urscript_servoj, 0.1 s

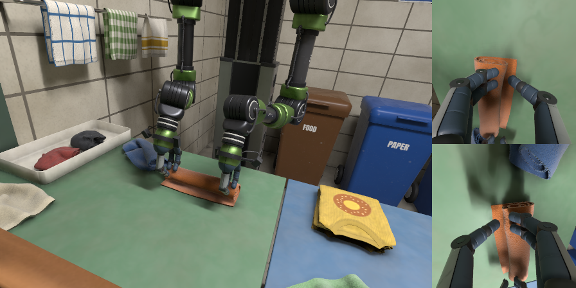R joints -23 -4 112 -12 -79 -157, 433 -84 857, -17 0 -99, -99 0 17, 15, tips 0 -15 145, 12 16 146, -12 17 146. L joints -18 -6 114 -9 -78 -162, 432 115 855, -16 0 -99, 99 0 -16, 15, tips 0 15 144, 12 -17 146, -12 -17 146. Torso joints 656. Base. Camera 1011 264 1273, -86 -29 -43, -36 93 8
servoj([-0.4064, -0.0780, 1.9571, -0.2085, -1.3868, -2.7461]) # right
rq_move(225) # right
set_thumb([0.000, -0.015, 0.145]) # right
set_index([0.012, 0.016, 0.146]) # right
set_middle([-0.012, 0.017, 0.146]) # right
servoj([-0.3224, -0.1107, 1.9843, -0.1651, -1.3631, -2.8319]) # left
rq_move(225) # left
set_thumb([0.000, 0.015, 0.144]) # left
set_index([0.012, -0.017, 0.146]) # left
set_middle([-0.012, -0.017, 0.146]) # left
set_torso([0.656])
set_base([0.000, 0.000, 0.0000])

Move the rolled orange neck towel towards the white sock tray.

servoj([-0.4614, -0.1618, 2.0458, -0.2852, -1.2981, -2.6835]) # right
rq_move(229) # right
set_thumb([0.000, -0.015, 0.144]) # right
set_middle([-0.012, 0.016, 0.146]) # right
servoj([-0.3694, -0.2005, 2.0755, -0.2281, -1.2645, -2.7751]) # left
rq_move(229) # left
set_thumb([0.000, 0.013, 0.144]) # left
set_index([0.012, -0.015, 0.146]) # left
set_middle([-0.012, -0.015, 0.146]) # left
